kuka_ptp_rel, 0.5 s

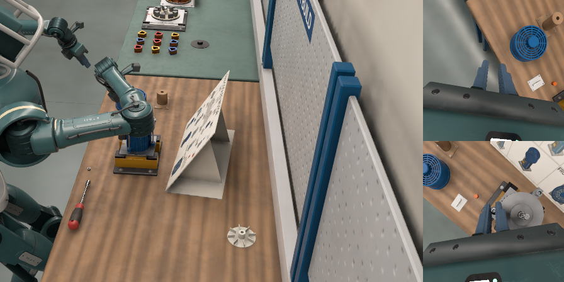R joints 97 20 -89 110 -111 82 73, 465 14 196, 48 16 -87, 32 -95 0, 9. L joints 73 88 -66 126 -111 79 56, 428 403 185, 48 15 -87, 30 -95 0, 20. Torso joints 336. Base. Camera -164 -1517 1211, 44 69 -57, 86 -50 6

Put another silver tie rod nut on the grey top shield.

R: PTP_REL {A1 -0.23, A2 -0.09, A3 -0.13, A4 0.02, A5 -0.29, A6 -0.07, A7 0.14}
R: GRIP(0.0)
